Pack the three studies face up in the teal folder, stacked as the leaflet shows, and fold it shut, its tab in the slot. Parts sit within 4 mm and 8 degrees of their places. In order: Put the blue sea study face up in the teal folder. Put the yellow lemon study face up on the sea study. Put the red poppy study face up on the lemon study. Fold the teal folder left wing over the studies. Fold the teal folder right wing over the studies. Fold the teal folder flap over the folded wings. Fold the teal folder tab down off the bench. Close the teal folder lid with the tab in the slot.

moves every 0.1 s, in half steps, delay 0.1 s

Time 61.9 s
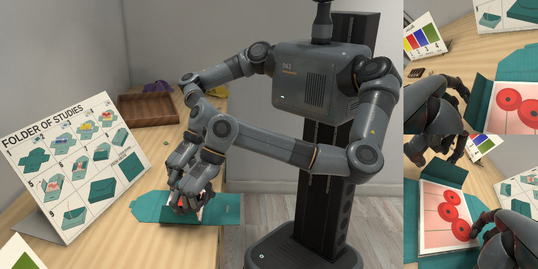C524 R482640475500600499426499432034t517511612i527580613m506544575r488533568e488592582 L492630434508599510578487561035t517489613i527418614m506456575r488467567e595605438

L505518525529500495500
L505518515529500493500
L504516508523502494500
L504514505520502494500
L504514505519500493500
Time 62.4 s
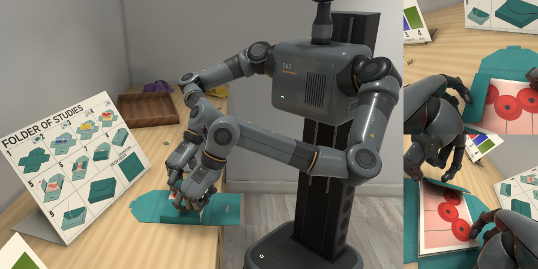C524 R482640475500600499426499432034t517511612i527580613m506544575r488533568e488592582 L494634440512594532578471556035t517489613i527418614m506456575r488467567e595607440

L504516512518500495500
L505518518517500497500
L504514512511500498500
hold
hold
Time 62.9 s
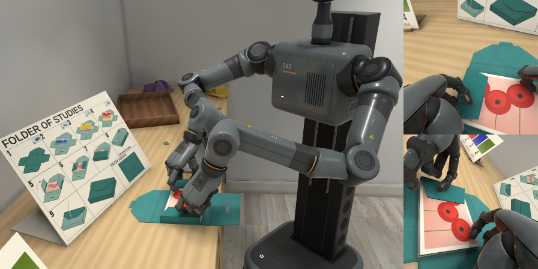C524 R482640475499600500426499432034t517511612i527580613m506544575r488533568e488592582 L495636444514588544577462551034t517489613i527419613m506456575r488467567e595608441

L502508494
R501504503500498500500 L500506488
R498492513495494504500
R495482526491488511500
R490484537487480513500e503474569
